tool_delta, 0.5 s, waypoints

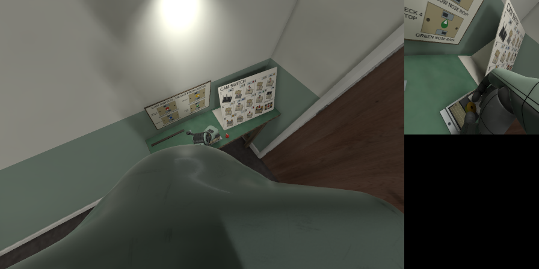R 50 893 429, 1 100 3, 57 -3 82, 13, tips 22 33 129, 23 79 131, 8 53 89, -13 48 80. Camera 965, 0 89 45, 100 0 0

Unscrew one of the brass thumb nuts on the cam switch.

R500500500500500499492t500505500i501495500m500500500r500500500
